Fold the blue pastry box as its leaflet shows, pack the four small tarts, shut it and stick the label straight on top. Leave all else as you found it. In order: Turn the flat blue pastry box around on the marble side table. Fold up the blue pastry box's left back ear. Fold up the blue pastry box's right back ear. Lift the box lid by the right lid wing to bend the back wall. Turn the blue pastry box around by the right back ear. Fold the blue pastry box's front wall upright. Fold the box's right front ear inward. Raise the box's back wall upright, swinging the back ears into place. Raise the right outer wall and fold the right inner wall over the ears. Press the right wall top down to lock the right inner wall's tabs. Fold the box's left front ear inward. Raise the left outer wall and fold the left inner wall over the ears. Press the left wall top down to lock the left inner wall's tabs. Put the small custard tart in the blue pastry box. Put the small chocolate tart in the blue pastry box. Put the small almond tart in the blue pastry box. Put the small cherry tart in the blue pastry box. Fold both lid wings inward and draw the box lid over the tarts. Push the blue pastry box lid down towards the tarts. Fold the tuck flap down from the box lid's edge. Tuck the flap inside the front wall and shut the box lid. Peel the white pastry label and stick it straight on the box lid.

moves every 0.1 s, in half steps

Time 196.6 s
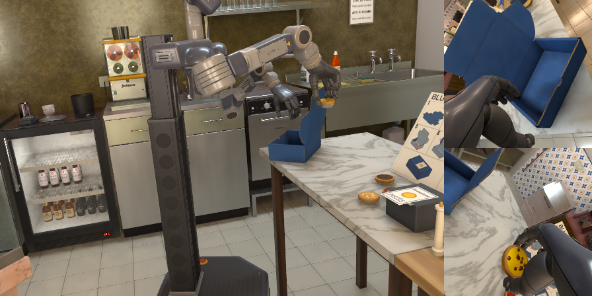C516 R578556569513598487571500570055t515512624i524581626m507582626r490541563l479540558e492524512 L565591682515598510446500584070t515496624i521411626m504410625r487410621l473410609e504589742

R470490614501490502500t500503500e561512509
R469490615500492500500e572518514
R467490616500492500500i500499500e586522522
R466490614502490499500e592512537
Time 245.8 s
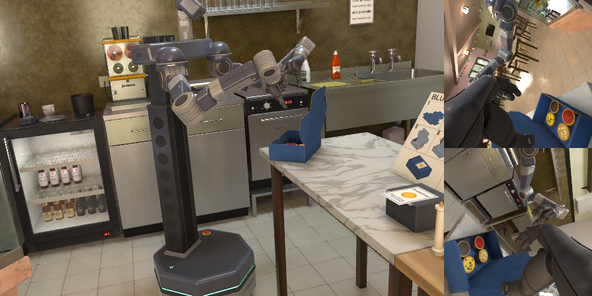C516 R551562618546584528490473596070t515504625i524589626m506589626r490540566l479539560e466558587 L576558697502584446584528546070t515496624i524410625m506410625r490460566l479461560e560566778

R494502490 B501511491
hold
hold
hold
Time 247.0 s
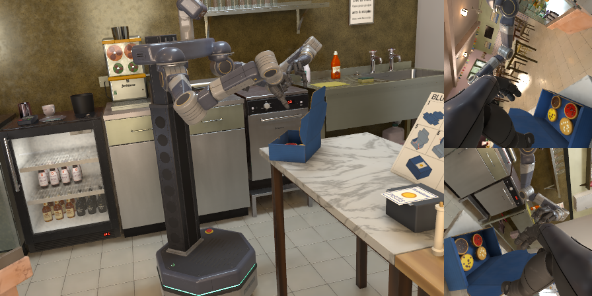C516 R555563617546584528492473596066t515506625i524587626m506586626r490540566l479539560e469557590 L583559691501584446585528545066t515493624i523412625m506412625r490460566l479461560e565564774

R547498489t500503500i500496500 L572514441t500496500i500505500m500505500r500500499l499500500e529460442
R543496491t500503500i500497500 L568512441r500500501e525460435
R540496493t500499500i500501500 L560510447i500501500m500501500r500500501
R523498496t500501500i500501500m500499500r500500499l500500499 L535506469t500497500i500499500m501500500r500500499l501500499
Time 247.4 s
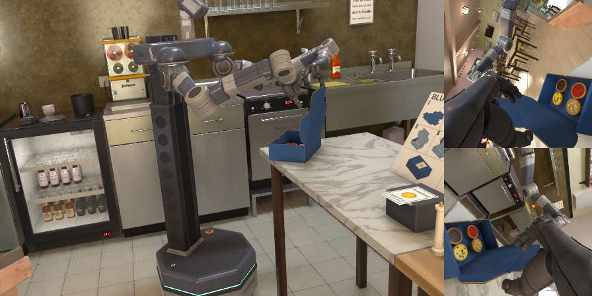C516 R565563615546584528492473596060t515508625i524584626m506583626r490540566l479539560e479552592 L599562678500584446585528545059t515490624i523416625m506416625r490460566l478461560e571555760

Rt500502500i500499500r499500500l501500500 Lt500499500i500501500m500501500r499500500l501500500
Rt500501500i500499500 Lr500500501
Rt500501500i500499500r500500499l500500499 Lt500501500r500500501
Rr501500500l500501500
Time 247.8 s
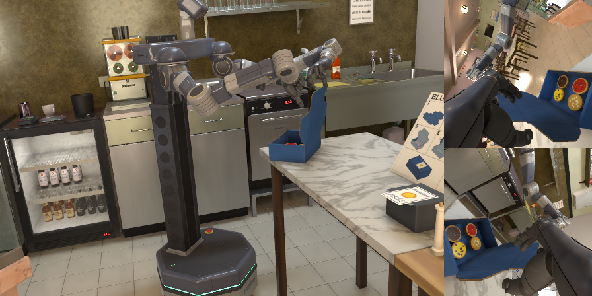C516 R566562614546584528492473596059t516509625i524584626m506583626r490540566l479539559e480552593 L600562677501584446585527545057t515489624i523417625m506417625r490460566l479461559e571555759

Rt500501500r500500499l500500499
hold
R498498504r500501498l500500499 L498498501
Ri500499500r500500501l500500501
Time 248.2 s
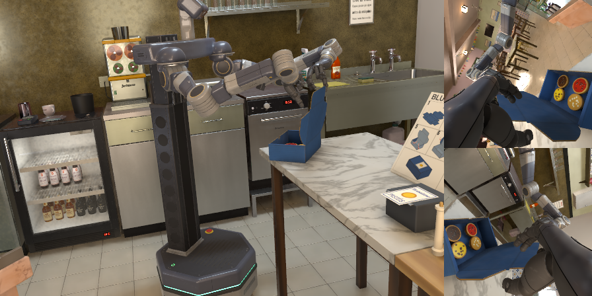C516 R566562615546584528492473596058t516510625i524584626m506583626r490540564l479539558e480552593 L600562677501584446585527545057t515489624i523417625m506417625r490460566l479461560e571555759

Rt500501500r500500501l500500501
Rr499500500l501500500
Rr500500501l501500501
hold
Le496516481
Le495528466
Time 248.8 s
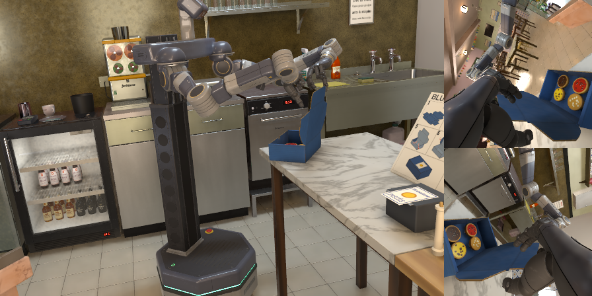C516 R566562615546584528492473596057t516511625i524583626m506583626r490540566l479539560e479552593 L600562677501584446585527545057t515489624i523417625m506417625r490460566l479461560e571556757

Le494526465
Le494522465
Le494518465
Le493516463
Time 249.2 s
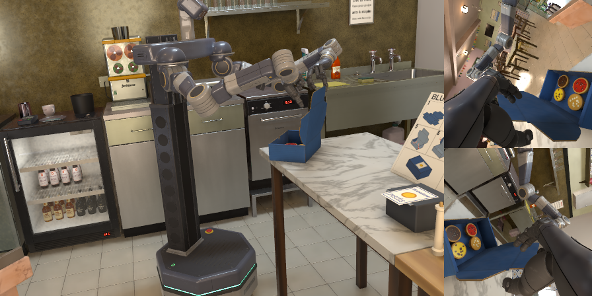C516 R566562615546584528492473596057t516511625i524583626m506583626r490540566l479539560e480552593 L600562677501584446585528545057t515489624i523417625m506417625r490460566l479461560e569562750

hold
hold
hold
hold
Re514512508
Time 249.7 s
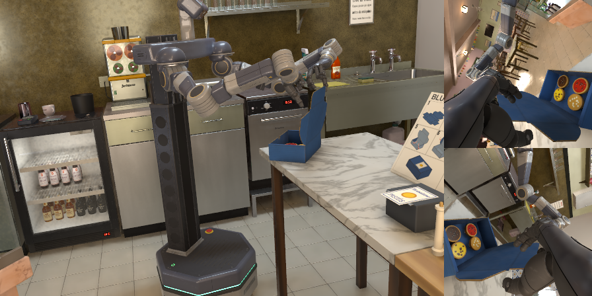C516 R566562615546584528492473596057t516511625i524583626m506583626r490540566l479539560e479552593 L600562677501584446585527545057t515489624i523417625m506417625r490460566l479461560e569563747

Re523526517
Re529532523
Re531532526
Re531526526
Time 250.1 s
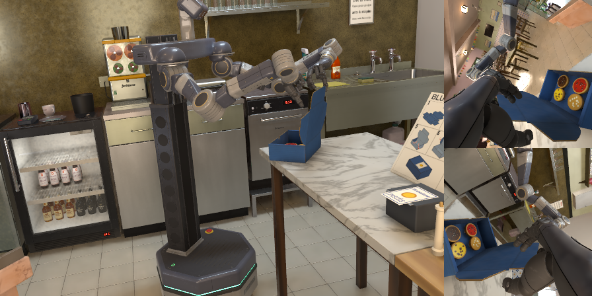C516 R566562615546584528492473596057t516511625i524583626m506582626r490540566l479539560e484559597 L600562677501584446585527545057t515489624i523417625m506417625r490460566l479461560e569563747

Re530520524
Re532520528
Re533518530
Re530514529
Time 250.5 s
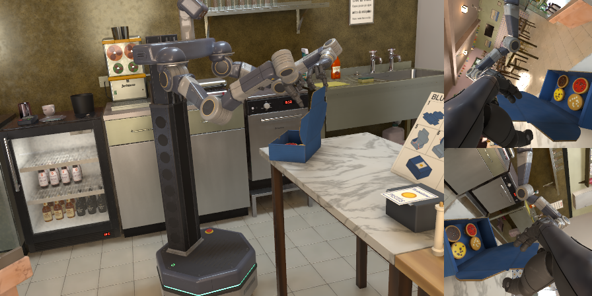C516 R566562615546584528492473596057t516511625i524583626m506582626r490540566l479539560e490564603 L600562677501584446585527545057t515489624i523417625m506417625r490460566l479461560e569563747

Re525508523
hold
hold
hold
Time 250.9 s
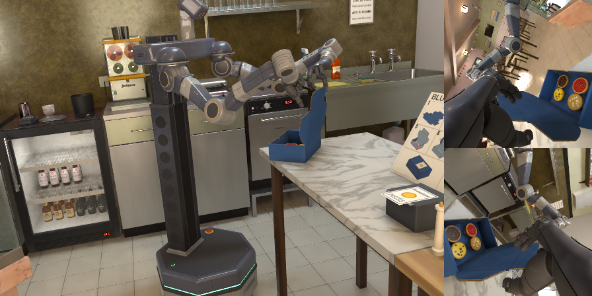C516 R566562615546584528492473596057t516511625i524583626m506582626r490540566l479539560e493566606 L600562677501584446585527545057t515489624i523417625m506417625r490460566l479461560e569563747

R530516499504500507500t499498500i500502500m500503500e515470498 L517518474503500505500t500503500i500498500m500498500
R561536498507500512500t499499500i500501500m500502500e534446504 L536538450506500510500t500501500i500499500m500499500
R547552498505500509500 L526552460505500509500
R511558503t500501500i500498500m500497500 L503558489t500497500i500502500m500502500
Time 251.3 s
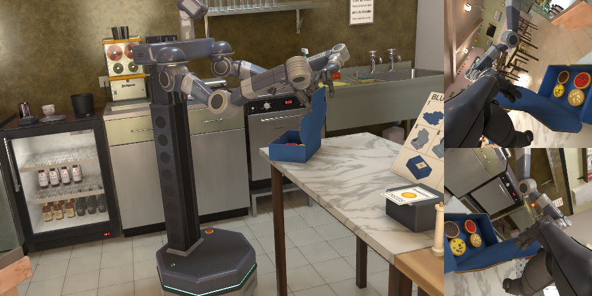C516 R575570614541586531493469595060t515510625i524584626m506584626r490540566l479539560e497559607 L605570670496586449583531546060t515491624i523416625m506416625r490460566l479461560e570558740

R488556507502504499500t500503500i500499500l500500499 L486556508498496501500t500495500
R479552507503510498500t500501500 L480550514497490502500t500498500
R482536508504522500500t500504500i500495500m500496500 L484536512498478504500t500498500
R484516509508534502500t500501500i500499500m500498500 L484516509498466508500t500492500i500504500m500504500r500500498l500500499
